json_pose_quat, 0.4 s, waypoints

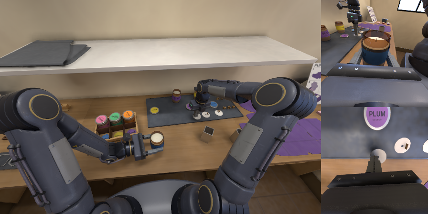R 496 -300 59, 1 0 -100, 9 -100 0, 0. L 318 -36 103, 15 -98 -14, -99 -15 0, 65. Base. Head -8 46. Camera 53 -11 635, 68 -9 -73, -13 -99 0
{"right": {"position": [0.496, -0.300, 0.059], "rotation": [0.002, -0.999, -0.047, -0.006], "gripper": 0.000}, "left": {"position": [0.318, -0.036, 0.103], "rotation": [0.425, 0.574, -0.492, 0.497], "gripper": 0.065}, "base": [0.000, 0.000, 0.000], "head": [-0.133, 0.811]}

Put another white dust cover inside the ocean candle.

{"right": {"position": [0.425, -0.195, 0.142], "rotation": [0.023, -0.990, -0.131, -0.049]}, "left": {"position": [0.317, -0.036, 0.104], "rotation": [0.425, 0.574, -0.492, 0.498], "gripper": 0.056}, "head": [-0.131, 0.811]}
